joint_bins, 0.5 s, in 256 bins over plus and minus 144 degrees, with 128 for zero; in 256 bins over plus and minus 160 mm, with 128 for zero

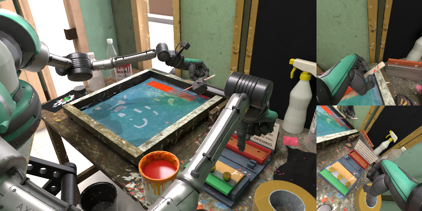R joints 59 38 -38 91 62 -75 -6, 599 -164 196, -1 1 -100, 78 62 0, 18, tips 15 23 124, 15 70 126, 6 43 74, -10 40 66, -22 39 59. L joints 50 38 -33 75 37 -47 61, 715 284 139, 35 -46 -82, -85 -52 -7, 5, tips 18 -32 107, 18 -59 108, 7 -45 63, -10 -43 56, -22 -41 51. Torso joints 223. Base. Camera 277 -567 597, 22 83 -51, 95 -30 -7

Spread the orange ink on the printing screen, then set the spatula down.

128 128 128 128 128 128 128 49 128 128 128 128 128 128 128 128 128 128 128 128 128 128 128 125 126 130 126 132 140 130 0 128 128 128 128 128 128 128 128 128 128 128 128 128 128 128 128 128 128 128
